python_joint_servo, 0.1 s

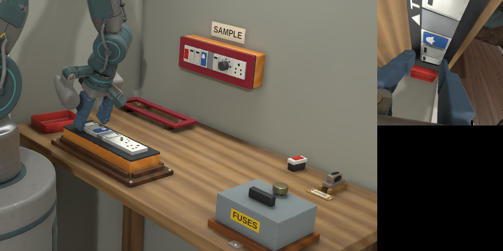R joints -33 22 138 63 31 -138, 283 300 71, -19 43 -89, -92 -40 0, 54. Torso joints 139. Camera -10 -1122 581, 35 88 -33, 93 -35 7
arm.servo_j([-0.577, 0.377, 2.406, 1.091, 0.542, -2.405])
arm.gripper.move(0.054)
torso.move(0.139)

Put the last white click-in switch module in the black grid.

arm.servo_j([-0.575, 0.374, 2.408, 1.096, 0.542, -2.414])
arm.gripper.move(0.059)
